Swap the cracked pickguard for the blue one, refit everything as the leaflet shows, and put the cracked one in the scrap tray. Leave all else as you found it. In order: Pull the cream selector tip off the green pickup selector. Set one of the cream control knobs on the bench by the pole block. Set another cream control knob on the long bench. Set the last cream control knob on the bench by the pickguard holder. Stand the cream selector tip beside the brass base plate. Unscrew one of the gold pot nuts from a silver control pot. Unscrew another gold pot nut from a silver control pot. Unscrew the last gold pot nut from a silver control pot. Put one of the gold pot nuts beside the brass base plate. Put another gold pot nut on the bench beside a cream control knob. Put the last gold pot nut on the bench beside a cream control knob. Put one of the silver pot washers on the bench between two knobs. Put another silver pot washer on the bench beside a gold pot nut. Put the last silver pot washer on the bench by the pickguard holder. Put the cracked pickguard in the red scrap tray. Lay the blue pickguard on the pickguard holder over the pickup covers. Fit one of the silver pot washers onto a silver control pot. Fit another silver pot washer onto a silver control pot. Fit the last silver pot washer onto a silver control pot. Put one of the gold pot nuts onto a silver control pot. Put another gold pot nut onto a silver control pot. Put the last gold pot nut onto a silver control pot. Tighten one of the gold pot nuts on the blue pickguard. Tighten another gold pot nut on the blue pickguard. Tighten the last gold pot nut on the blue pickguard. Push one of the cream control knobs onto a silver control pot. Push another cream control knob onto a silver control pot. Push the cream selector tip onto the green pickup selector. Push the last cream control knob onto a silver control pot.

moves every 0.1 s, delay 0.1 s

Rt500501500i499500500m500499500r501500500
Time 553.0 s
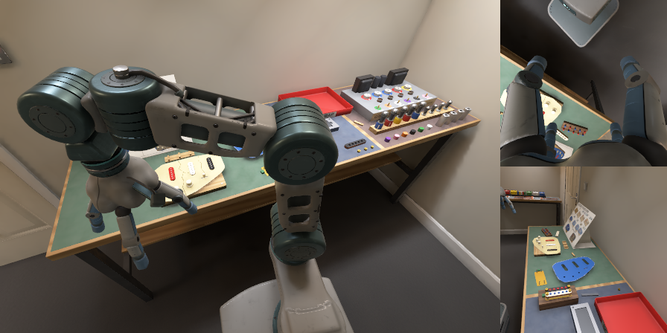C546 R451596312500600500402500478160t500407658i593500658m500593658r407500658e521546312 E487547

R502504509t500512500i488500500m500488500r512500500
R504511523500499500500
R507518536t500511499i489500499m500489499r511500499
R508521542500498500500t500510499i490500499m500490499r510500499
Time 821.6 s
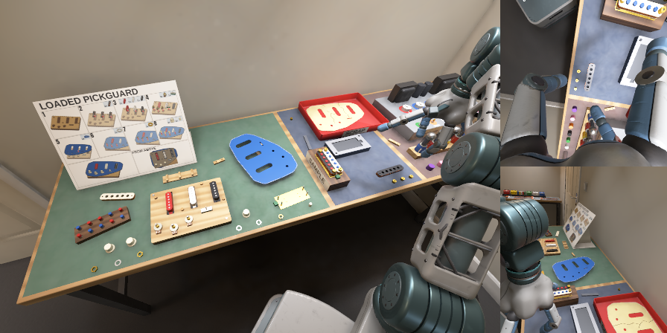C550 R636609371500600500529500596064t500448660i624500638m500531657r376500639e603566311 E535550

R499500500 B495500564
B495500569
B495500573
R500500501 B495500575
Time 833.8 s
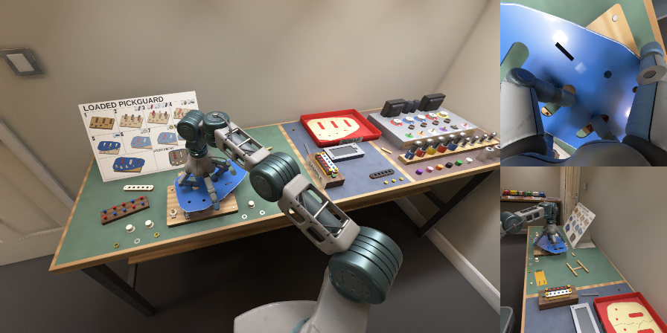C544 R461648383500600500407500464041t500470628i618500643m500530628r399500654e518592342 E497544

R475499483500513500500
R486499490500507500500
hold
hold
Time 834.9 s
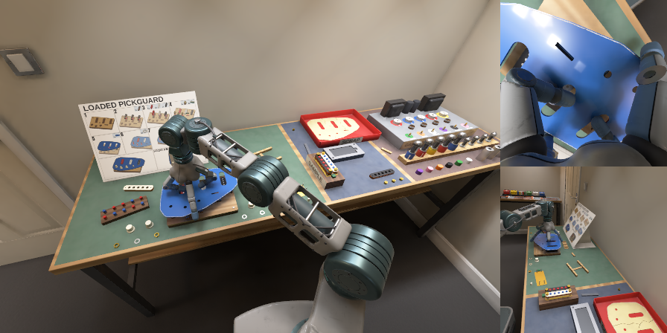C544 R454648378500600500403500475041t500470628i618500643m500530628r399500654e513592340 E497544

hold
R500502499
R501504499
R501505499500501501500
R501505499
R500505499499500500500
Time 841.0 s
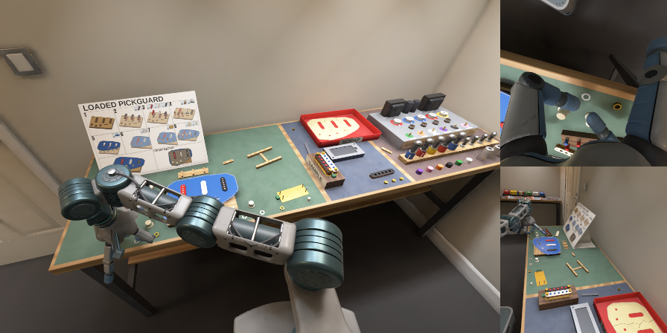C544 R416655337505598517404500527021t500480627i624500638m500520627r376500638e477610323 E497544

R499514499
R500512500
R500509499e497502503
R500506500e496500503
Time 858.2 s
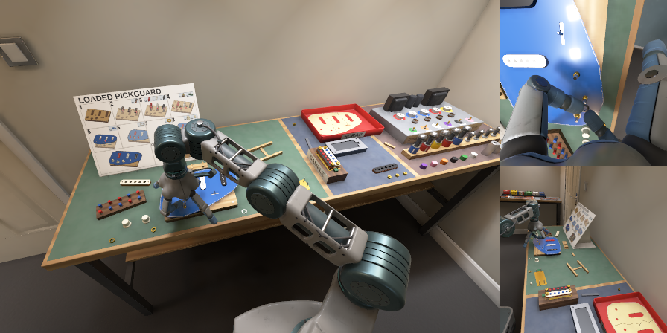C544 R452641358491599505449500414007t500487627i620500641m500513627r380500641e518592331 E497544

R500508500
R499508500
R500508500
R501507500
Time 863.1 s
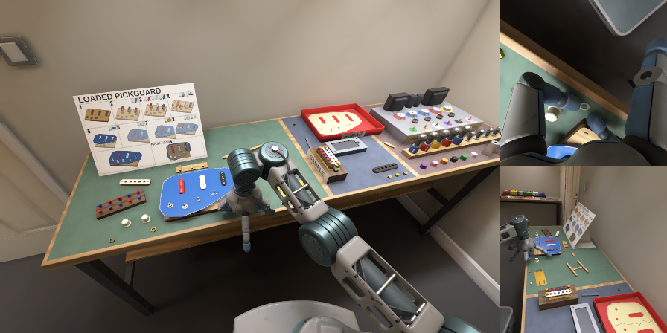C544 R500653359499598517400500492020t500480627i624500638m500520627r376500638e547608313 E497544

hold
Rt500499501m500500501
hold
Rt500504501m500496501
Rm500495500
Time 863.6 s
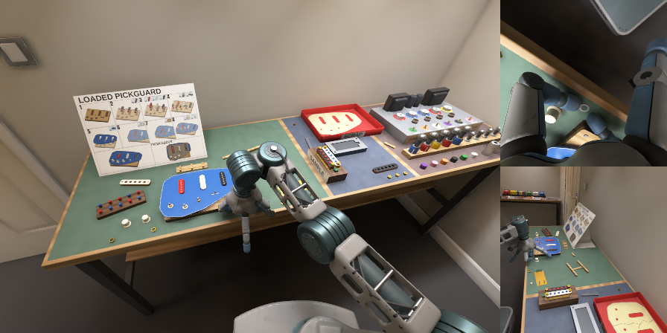C544 R500653359499598517400500493019t500481627i624500638m500519627r376500638e547608314 E497544

Rt500505500m500495500
Rt500505500m500495500
Rt500505500m500495500
Rt500505500m500495500
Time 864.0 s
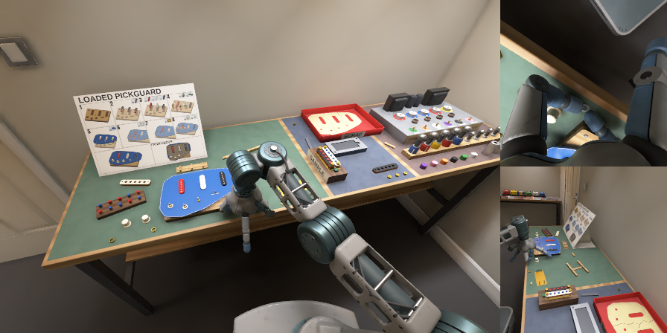C544 R500653359499598517400500493007t500487628i624500638m500513628r376500638e547608314 E497544

Rt500500499m500499499
Rt500502497i499500501m500497496r501500502
Rt500503496i495500504m500495494r504500504
R500501500i493500506m500494495r507500506
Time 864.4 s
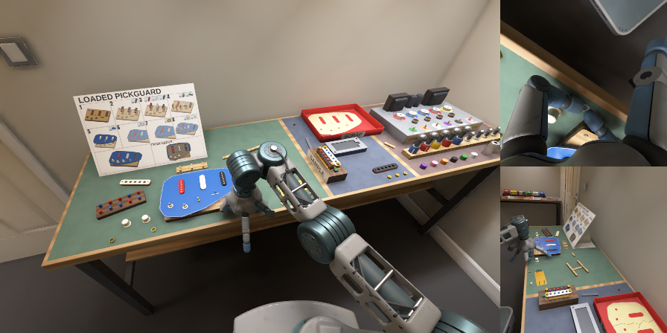C544 R500653359499598517400500493007t500487627i623500639m500513627r377500639e547608313 E497544

Ri493500506r507500506
Ri493500505r507500505
Ri493500505r507500505
Ri493500505r507500505
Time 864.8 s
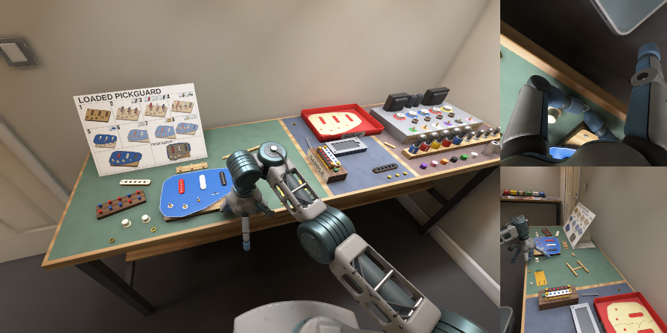C544 R500653359499598517400500493007t500487627i614500646m500513627r386500646e547608313 E497544

Ri493500505r507500505
Ri502500498r497500497
Ri504500497
Ri504500497r494500496
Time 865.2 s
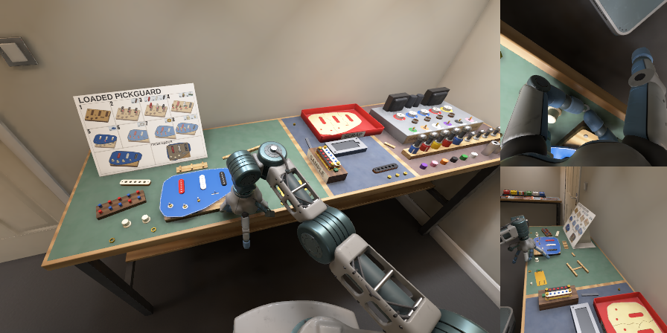C544 R500653359499598517400500493007t500487627i612500648m500513627r387500646e547608313 E497544

Ri506500496r494500496
Ri505500496r495500496
hold
Rr497500498
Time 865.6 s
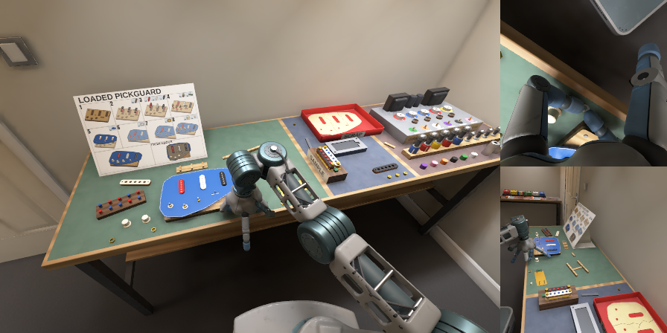C544 R500653359499598517400500493007t500487627i617500644m500513627r381500642e547608313 E497544

hold
hold
hold
R500491500
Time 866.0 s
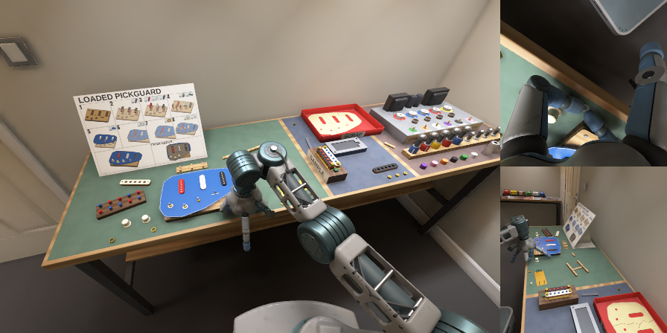C544 R500653359499598517400500493007t500487627i618500643m500513627r379500641e547608313 E497544

R497482500499501500500
R483479503499504500500
R467481506498507500500
R455486507498509500500e472485524
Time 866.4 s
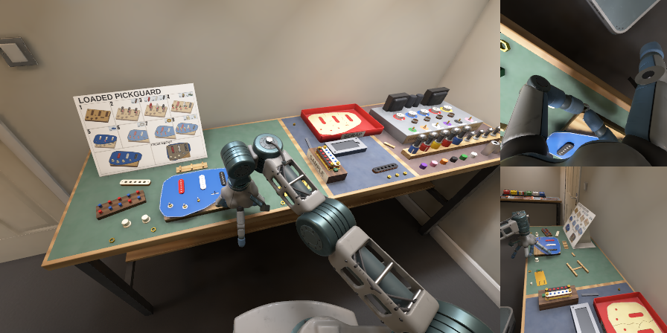C544 R493646360500599515400500498007t500487627i618500643m500513628r379500641e544599317 E497544

R450489508498510501500e467488527
R447491509498510501500
R449492508499510500500
R456494506500508500500
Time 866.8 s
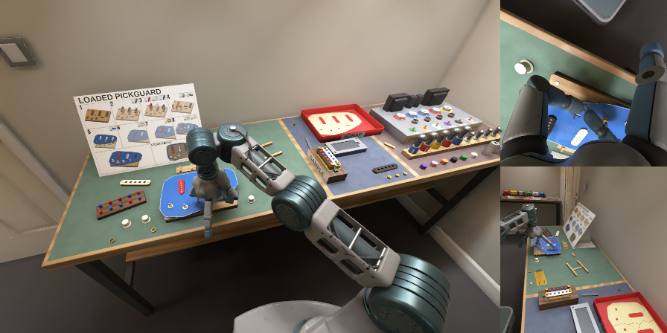C544 R472642363502599511401501513007t500487627i618500643m500513628r379500641e528594328 E497544

R466494505500505501500
R481496503500503501500
hold
R499500500501500501500
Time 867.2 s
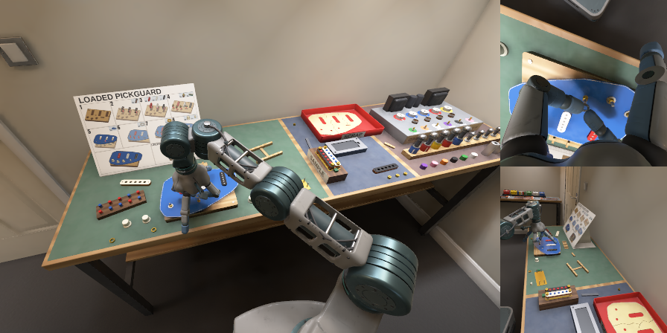C544 R462640365503599510402501519007t500487627i618500643m500513628r379500641e521593331 E497544

hold
hold
hold
hold
R500504501
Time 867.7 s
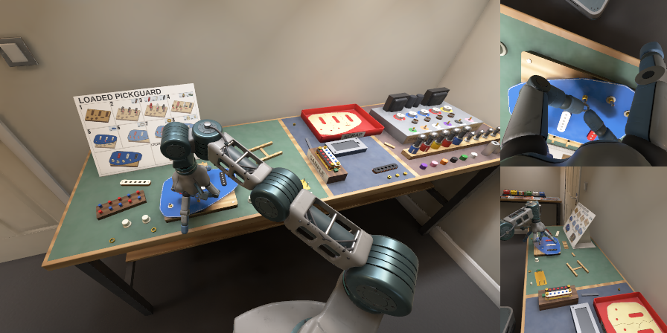C544 R462640365502599511402500518007t500487627i618500643m500513628r379500641e521594331 E497544

R501509501
R501511500
R500511499
R500509500
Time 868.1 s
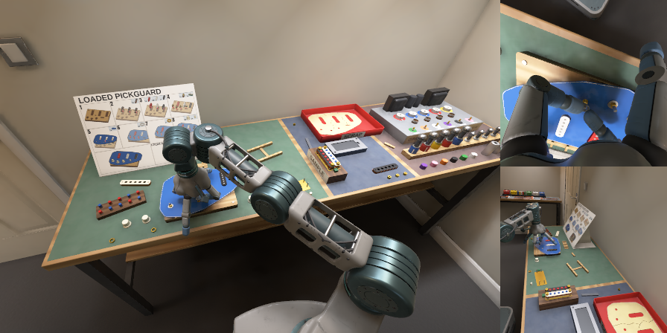C544 R462645365502599511402500518007t500487627i618500643m500513628r379500641e521598331 E497544

R500508501
hold
hold
hold
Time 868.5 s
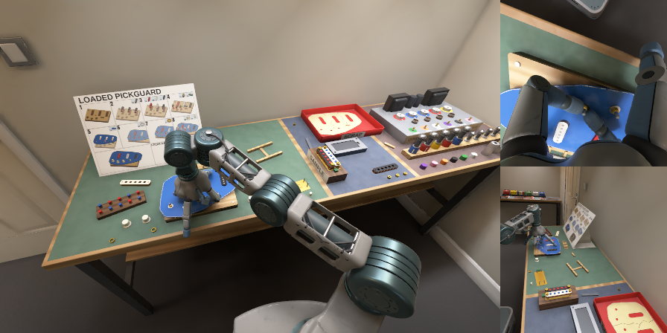C544 R462647365502599511402500518007t500487627i618500643m500513628r379500641e521600332 E497544

Rt500503498i504500497m500495496r499500499
Rt500501499i501500499m500498499
Rt500499500i499500500m500501500r501500500
Rt500496500m500504500r501500500
Rt500494500i499500501m500506500
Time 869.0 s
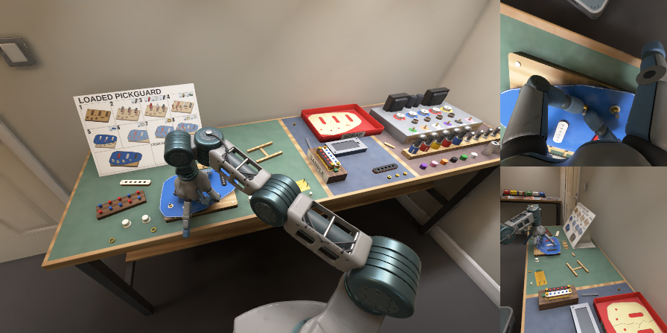C544 R462647365502599511402500518009t500486627i618500642m500514628r379500641e521600332 E497544

Rt500494500i502500499m500506500r498500499
Rr497500498
Ri504500497
Ri504500497
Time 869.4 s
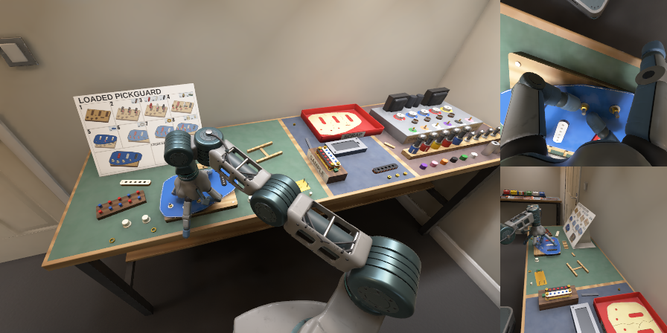C544 R462647365502599511402500518021t500480627i621500641m500520628r377500639e521600332 E497544

Rr499500499
R500498500i502500498
R500492500
R500485500
R497476498500501500500
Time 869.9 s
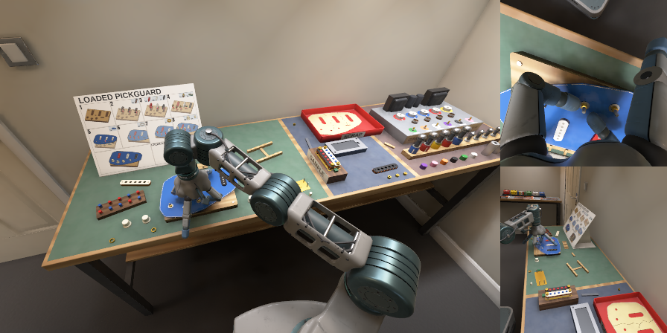C544 R462644365502599511402500518021t500480627i624500638m500520628r376500638e521597331 E497544

R491471495500502500500
R475477486500503500500
R461487479500504500500
R454495475500504499500
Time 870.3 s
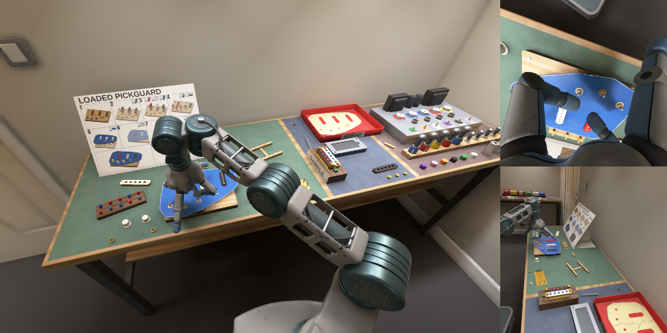C544 R455634361502599510402500522021t500480627i624500638m500520628r376500638e513589330 E497544

R453499475500505500500
R453500475501506500500
R453500475501505500500e457504492
R452500474501505501500e456501491
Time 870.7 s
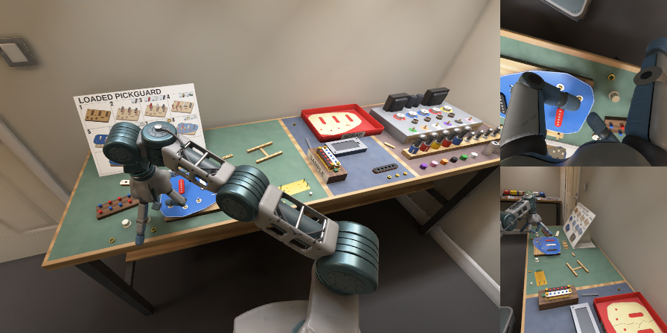C544 R434634350504599510404501530021t500480627i624500638m500520628r376500638e494590327 E497544

R452500475501505501500e457501489
R453500474500505500500e455502486
R453502474500505500500e455501484
R457511476501505501500e459509485
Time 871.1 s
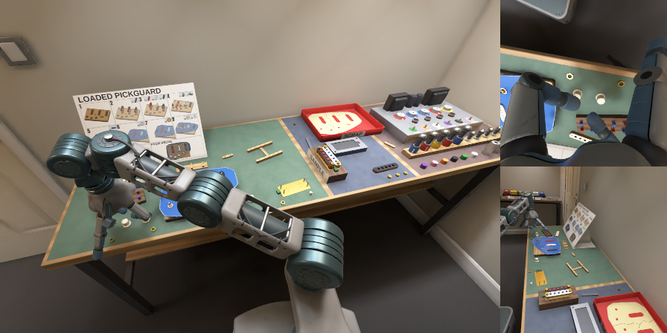C544 R414633339505599509407501538021t500480627i624500638m500520628r376500638e475589321 E497544

R464522480501504501500e465516488
R479529489501503501500e481521495
R493529496e493521502
R500518501e501515503
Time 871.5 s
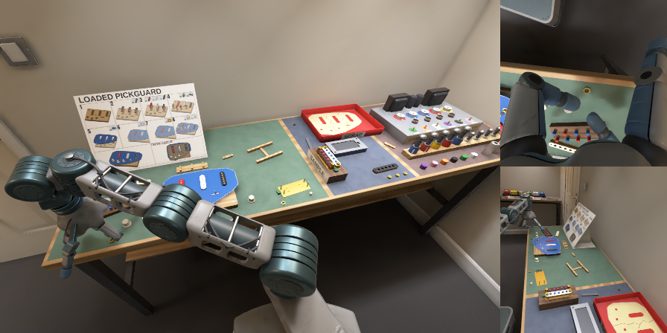C544 R401643333505599510410500543021t500480627i624500638m500520628r376500638e465597319 E497544

R501506500
R500501499500500500500
hold
hold
